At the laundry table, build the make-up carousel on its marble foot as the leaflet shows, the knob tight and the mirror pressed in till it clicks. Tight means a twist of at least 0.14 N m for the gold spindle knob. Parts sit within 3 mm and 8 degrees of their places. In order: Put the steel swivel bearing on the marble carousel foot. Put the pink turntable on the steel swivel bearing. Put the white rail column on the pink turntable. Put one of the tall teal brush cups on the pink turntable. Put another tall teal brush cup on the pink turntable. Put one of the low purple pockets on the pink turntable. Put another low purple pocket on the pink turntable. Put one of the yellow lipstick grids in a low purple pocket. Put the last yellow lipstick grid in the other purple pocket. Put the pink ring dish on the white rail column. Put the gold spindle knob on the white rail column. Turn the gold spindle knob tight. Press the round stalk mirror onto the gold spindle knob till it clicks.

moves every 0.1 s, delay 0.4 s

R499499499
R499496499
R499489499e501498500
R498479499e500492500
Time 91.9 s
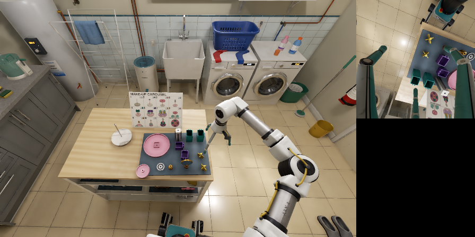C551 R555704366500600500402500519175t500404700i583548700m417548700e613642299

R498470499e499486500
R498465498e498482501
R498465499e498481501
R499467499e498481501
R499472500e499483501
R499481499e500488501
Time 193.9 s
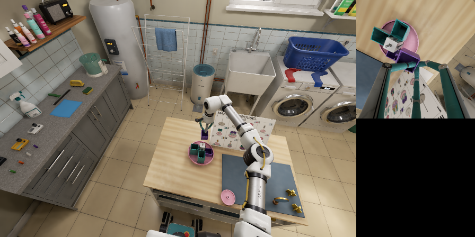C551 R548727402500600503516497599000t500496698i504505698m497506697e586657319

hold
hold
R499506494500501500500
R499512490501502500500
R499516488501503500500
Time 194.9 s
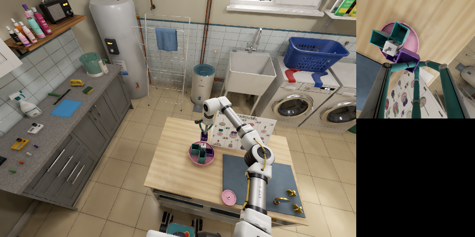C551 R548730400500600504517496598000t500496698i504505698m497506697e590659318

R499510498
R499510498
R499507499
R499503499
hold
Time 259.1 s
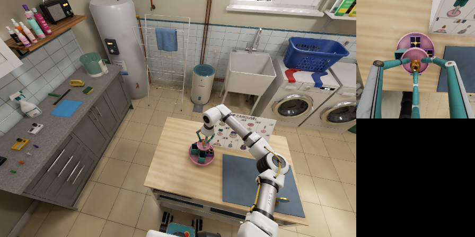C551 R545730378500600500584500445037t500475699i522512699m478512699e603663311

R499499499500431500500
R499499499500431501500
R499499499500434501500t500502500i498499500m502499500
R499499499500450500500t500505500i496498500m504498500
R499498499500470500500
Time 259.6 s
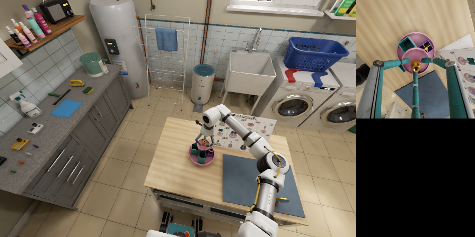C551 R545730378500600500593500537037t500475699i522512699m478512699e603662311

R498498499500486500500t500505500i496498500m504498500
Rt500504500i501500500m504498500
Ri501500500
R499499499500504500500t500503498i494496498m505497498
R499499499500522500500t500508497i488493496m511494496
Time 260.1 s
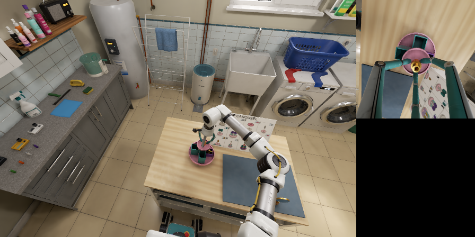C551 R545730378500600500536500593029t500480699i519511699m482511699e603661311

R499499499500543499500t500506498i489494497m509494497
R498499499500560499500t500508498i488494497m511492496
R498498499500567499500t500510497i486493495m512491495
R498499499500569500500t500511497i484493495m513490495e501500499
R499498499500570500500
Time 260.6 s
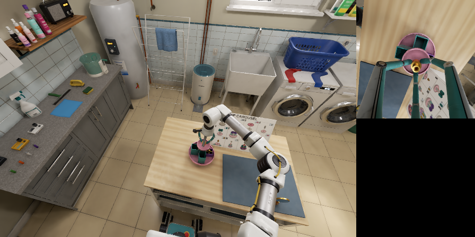C551 R545730378499600500539501592025t500483698i518510699m484510699e603662311

R499498499500570500500
R499498499500570499500i485493495m512490495
R499498499500570499500
R499498498500571499500
R499498498500571500500
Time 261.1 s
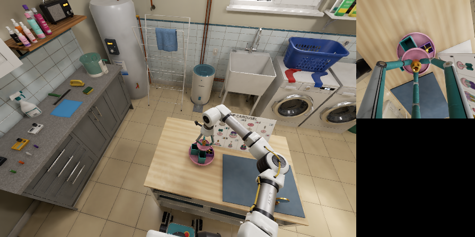C551 R545730378499600499598501519024t500483699i517510699m485510699e603662311

R499498498500571500500
R499498498500570500500t500513496i483492494m514489494
R499498498500570499500t500515495i481491493m517487493
R499498498500570499500t500517494i479490492m519486492
R499498498500570499500
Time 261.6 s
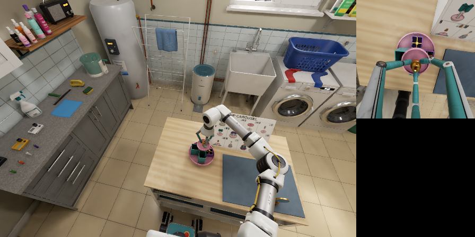C551 R545730378500600499578500437024t500482699i517509699m485509699e603663311

R499498498500570500500i481490493
R499498498500570500500
R499498498500571500500
R499498498499571500500
R499498498499571500500e499501501
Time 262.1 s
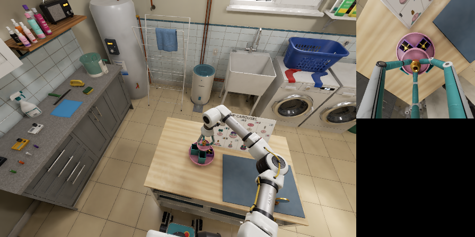C551 R545731378500600500492500400023t500482699i516509699m484508699e603664311

R499498498499570500500
R499498498500570499500i482488492m520486491
R498498498500570499500
R498498498500570500500
R499498498500567500500
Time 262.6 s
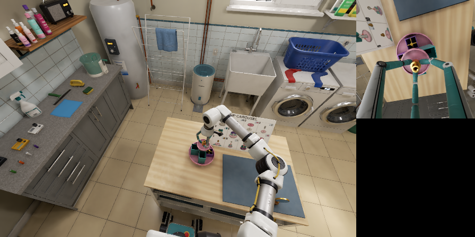C551 R545731378499600500413499451023t500483699i515510699m484508699e603665311

R499498498500549500500
hold
hold
R499498498500503500500
Ri482487493
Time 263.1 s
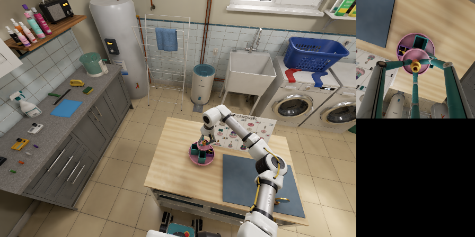C551 R545730378500600500410500544023t500483698i516510699m484508699e603665311

hold
hold
R498498498500498500500t500508498i491493497m510492496
R498498498500493500500t500499500i499500500m500500501
R498498498500475500500i501501500m499500500
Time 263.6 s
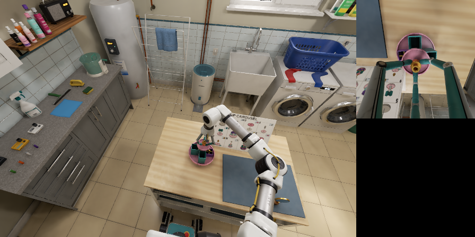C551 R545730378500600500424500565023t500483698i516510699m484509699e603666311

R499499498500455500500t500498500i501501500m499501500
R499499499500440500500t500498500i502500500m499501499
R499499499500433500500t500498500i503501500
R498499500500431500500t500497500m498502500
R498499499500431500500m499502500
R498499499500431500500i501501500m499502500
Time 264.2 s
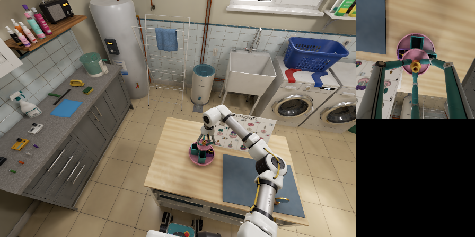C551 R545730378500600500412500548027t500481699i517511699m481509700e603666311

R499499499500431500500t500498500i501501500m499501500
R499499499501430500500i502500500
R499499499501430500500
R499499499501430500500i501500500
R499499499500431500500t500499500
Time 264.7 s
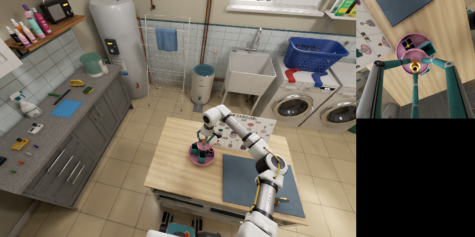C551 R545730378499600499410499457034t500477699i520512699m479512699e603664311

R499498499500431500500t500499501
R498498499500431500500
R498498499500430500500
R498499499500430500500
R499499499500430500500
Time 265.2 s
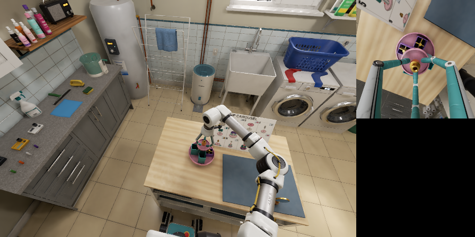C551 R545730378500600500484500401037t500475699i522512699m479512699e603664311

R499499499500431500500
R499499499500431500500
R499499499500431501500
R499499499500430501500
R499499499500430501500
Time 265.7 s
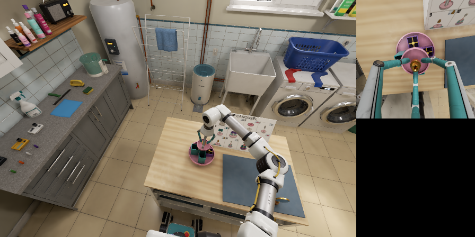C551 R545730378500600499572500431037t500475700i522512699m479512699e603663311

R499499499501431500500
R498499499501431500500
R498499499500431500500
R499498499500434500500t500503500i498499500m502499500
R499498499500450500500t500506500i496498500m504498500
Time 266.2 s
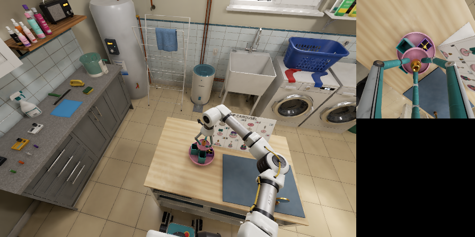C551 R545730378500600499598501520037t500475700i522512699m479512699e603662311

R499498499500470500500
R499499499500486500500t500506500i496498500m504498500
Ri496498500m504498500
Rt500501500i500499500m500500501
R499499499500504500500t500507497i492495497m508495497
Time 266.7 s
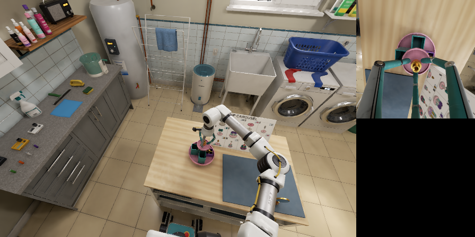C551 R545730378500600500544500590033t500478700i520512699m480511699e604661311

R499499499500522500500t500514495i484490494m516491494
R498499499500543500500t500518493i478487491m522487491
R498499499500560499500i478488491
R498498500500567499500i477488491
R499498500500569499500t500514496i480489493m516491494
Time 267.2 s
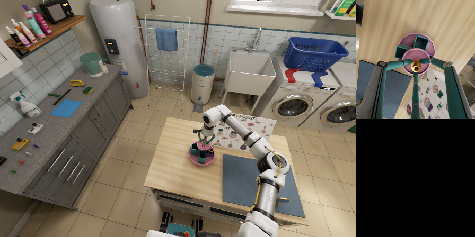C551 R545730378500600500535500594024t500482699i517510699m484509699e604662311

R499498500500570500500t500511497i484491495m513493495
R500498499500570500500t500512496i483491494m515492494e502498499
R500498499500571500500t500514495i481490493m517491493
R500498499500570499500t500515495i479489492m518490493
R500498499500571499500t500518494i477488491m520490492
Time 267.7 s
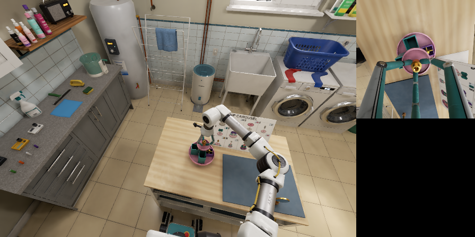C551 R545730378500600499588500547023t500483699i517510699m485508699e603662311

R500498499500570499500
R500498498500570500500
R500498498500570500500t500517494
R500498498500571500500
R500498498500571499500
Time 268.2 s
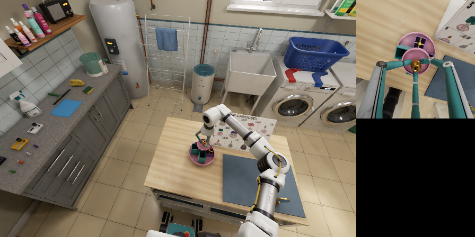C551 R545730378500600500589500454023t500483699i517509699m485508699e604661311

R500498497500571499500
R500498497499570499500
R500498497500570500500
R499498497500570500500
R499498497500570500500
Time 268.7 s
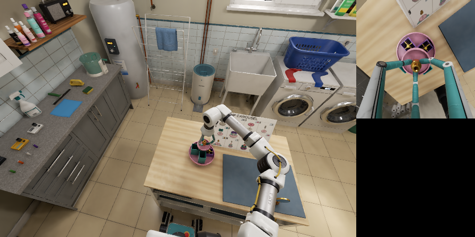C551 R545730378500600500502500400022t500483699i516509699m485508699e604662310

R499498497499570500500
R498498497499570500500i479488491m522491491
R498498497499570500500
R498498497500570500500
R498498497500570500500
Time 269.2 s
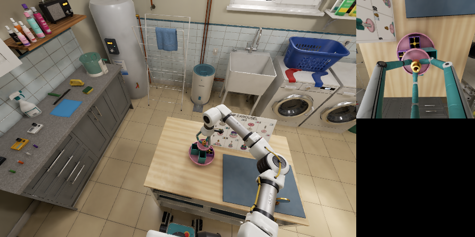C551 R545730378500600500424500435022t500483699i516510699m484508699e604663310

R497498497500567500500
R497498497500549500500
hold
hold
hold
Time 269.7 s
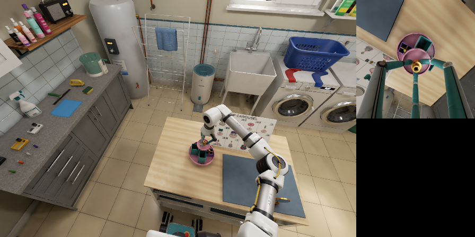C551 R545730378500600500406500535022t500484698i516510699m485509699e603664310

Rt500515495i478486491m522490491
hold
Rt500508498i489493496m511495496
R497497498499497500500t500501500i500501500m500500501
R497498498499485500500t500499500i501501500m499501500
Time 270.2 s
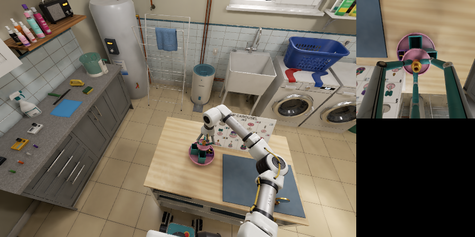C551 R545730378500600500423500564022t500484698i516510699m485509699e603665310

R497499498500465500500t500499500i501501500m499501500
R497499499500447500500t500498499i502500500m499501499
R498499499500436500500t500498499i503501500
R498499499500432500500t500495500i504501500m498503499
R499499499500431500500t500495501m497503500
R499499499501430500500
R499499499501430500500
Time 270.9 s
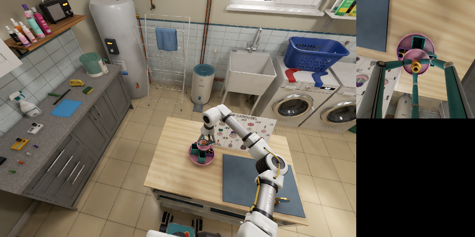C551 R545730378499600500405500531029t500481698i518511699m481510699e603664311

R499499499500431500500
R499499499500431500500
R499499499500431500500
R499499499500430500500
R499498499500431500500
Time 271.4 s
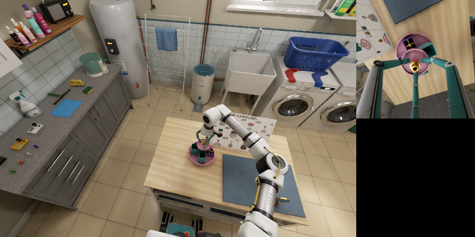C551 R545730378500600500415500448037t500475699i522512699m478513699e603664311

R498498499500431500500t500499500
R498499499500431500500
R498499499500430500500
R499499499500430500500
R499499499500431501500
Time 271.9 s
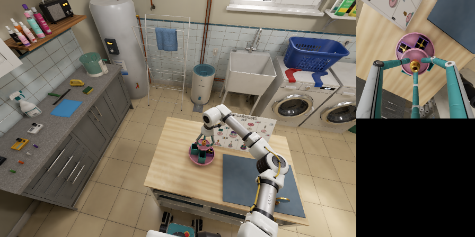C551 R545730378500600499494499400037t500475699i522512699m478513699e603663311

R499499499500431501500
R499499499500431501500
R499499499501430500500
R499498499501431500500
R499498499500431500500
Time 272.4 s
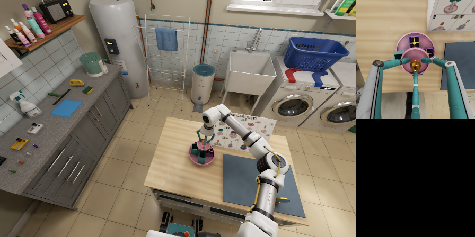C551 R545730378500600499578499438038t500474699i522512699m478513699e603662311

R499498499500431500500
R498499499500430500500
R498499499500430500500
R499499499500441500500t500505500i496498500m503498500
R499499499500460500500t500509500
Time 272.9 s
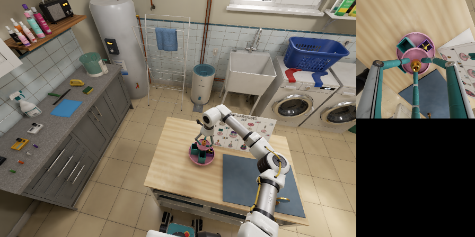C551 R545730378500600500593500538038t500474699i522512699m478513699e603661311

Rt500504500i496498500m503498500
R499499499500492500500t500504500i496498500m503498500
Ri501500500m503498500
Ri501500500m503498500
R499499499500512500500t500501500i498498499m501499500
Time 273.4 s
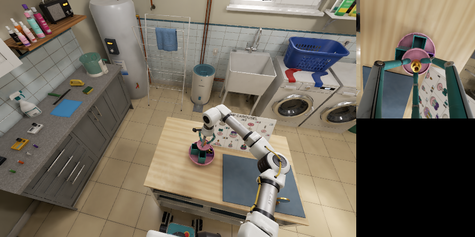C551 R545730378500600500540500592031t500479699i519511699m480512699e603661311

R498499499500532500500t500507498i489493497m509495497
R498499499500552500500t500513495i482490494m515491494
R498499499500564500500m514490494
R499498499500568500500e500500500
R499498499500569500500m514489494
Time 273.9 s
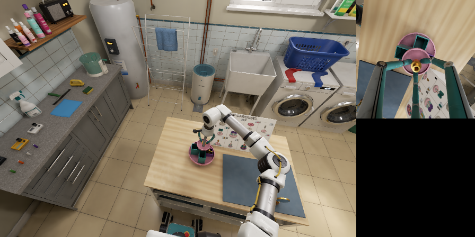C551 R545730378500600500535500594027t500482699i519511700m483510699e603661311

R499498499500569500500t500512496i483491494
R499498499500570500500t500513496i482491494
R499498499500570499500m515489494
R499498499500570499500t500514496i481491493
R499498499500570499500t500515495i480491493m517488493
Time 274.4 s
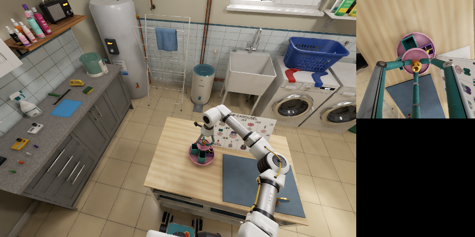C551 R545730378499600500595501530024t500483698i517509699m484510698e604662311

R499498498500570500500t500517494i478490492m519487492
R499498498500570500500m519486492
R499498498500570500500i478489492
R499498498500570500500m519487492
R499498498500570500500e500500500
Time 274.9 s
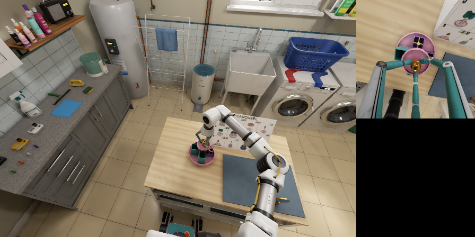C551 R545730378500600500579500438023t500483699i516509699m484509698e603663311

R499498498500569500500
R499498498500569500500
R499498498500569500500i481489492
R499498498500570500500
R499498498500565500500
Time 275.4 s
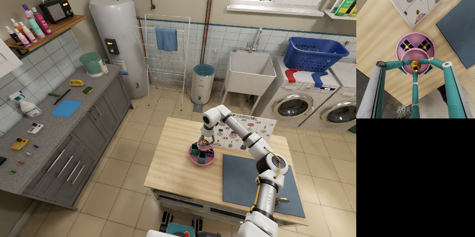C551 R545731378500600500503500400023t500482699i515509699m484508698e604664311

R499498498500555500500
R499498498500545500500
R499498498499539500500t500518494i482487492m521487491
R498498498499536500500
R498498498499536500500
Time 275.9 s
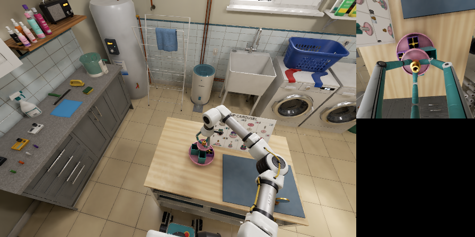C551 R545731378500600500420500439023t500483699i515510699m483508699e604664310

R498498497500536500500t500517495i478490492m519486492
R498497496500536500500m517485492
R498497496500536500500i475493491m515484492
R498498496500536500500
R496498497500536500500t500517494i473494491m514485493
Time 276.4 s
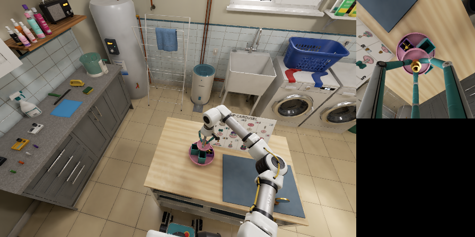C551 R545731378500600500400499492023t500483699i518507699m485510698e603665310

R495498498500536500500
R495498498500530500500i472496491m513485494
R495498499500520500500
Ri469500490m511485494
hold
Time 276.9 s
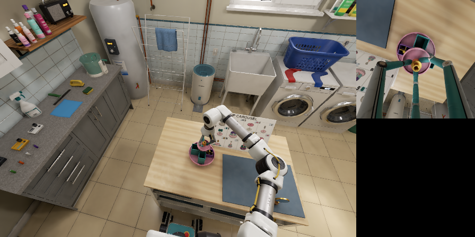C551 R545731378500600500409500541022t500483699i519506699m487508698e603666310

Ri466502490m510485494
hold
Rt500513496i473497492m509489496
R498498502501499500500t500505499i489500498m503495499
R499498502501498500500t500499500i501499500m500501500
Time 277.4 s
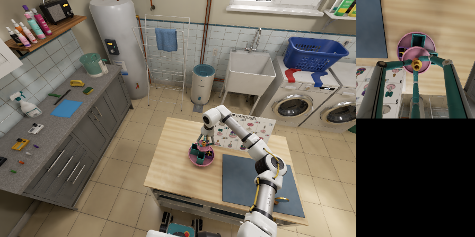C551 R545731378500600499423500564022t500483698i522504699m489507697e602666311

R499498502501497500500t500499500i501500500m499501500
Rt500498500i501501500m498501500
Rt500498500i500502500m497501500
Rt500496499i501504499m495503500
Rt500495500i499507499m494504501
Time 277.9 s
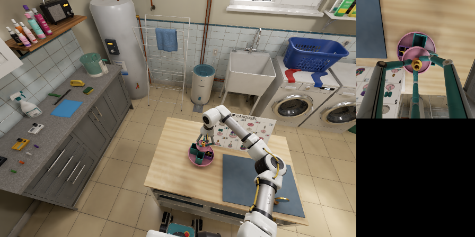C551 R545731378500600500422500563025t500482699i525504700m488507698e603666311

Ri498507499m494504501
R499498498t500495501i500507500m493504501
R498498496t500492501i504506501m491505501
R497497494i504504501
R496494493i502501500
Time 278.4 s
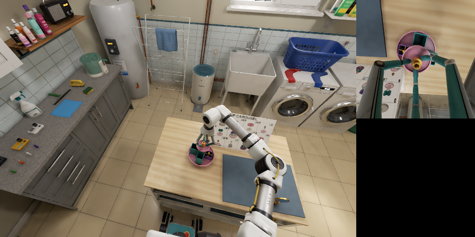C551 R545731378500600500421500562034t500477698i527508699m483510698e603666311

R497488494
R497478496
R498470496
R500465496499499500500
R507468491499495500500
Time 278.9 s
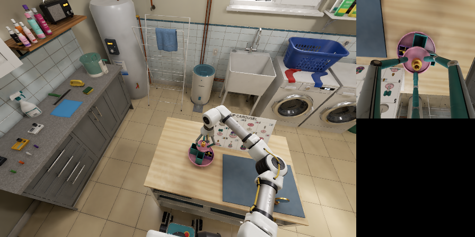C551 R545730377500600500421500562052t500468700i529516700m473516699e604666311

R521475482500488500500
R536485472500481500500t500506500i495498500m504497500
R548493463500475500500i491496500
R554500459500472500500t500506500i495498500
R556505457500470500500t500505500i496498500m504498500e549501450
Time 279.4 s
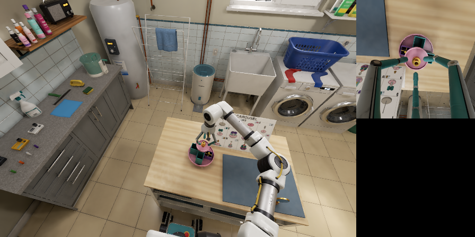C551 R545720376500600500420500561051t500468700i528516699m472516699e604661311

R556507456499470499500i498499500m504498500e546501448
R556509456499470499500t500501500i499499500m501500500
R556509456499470499500t500506498i493496498m506497498
R556510457499470500500t500500499i499499500m501499500
R556510457499470500500t500499500
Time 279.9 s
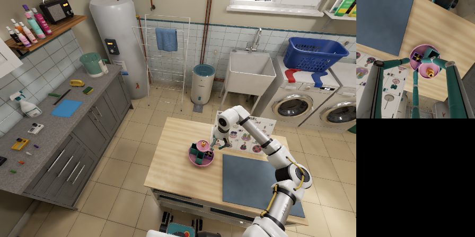C551 R563717363499600501405499532038t500476700i522513699m477513699e621661296

R556510457499470500500
R556510456500470500500
R556510456500470499500
R557510456500469499500
R556510457500469499500
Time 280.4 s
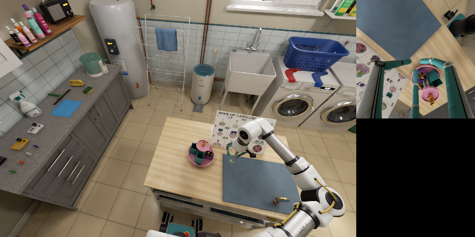C551 R586720345500600500400500491030t500478699i518510699m481511699e636661274

R557510457499469500500
R556510457499470500500
R556510456499470500500
R556510457500470499500
R556511457500470499500
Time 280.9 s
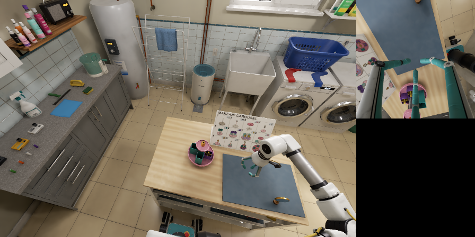C551 R609725329500600500413500451032t500477699i519511699m480511699e644661248

R556511457500470499500
R556513457500470500500
R554514458500471500500
R548515463500474500500
R537515471500479499500
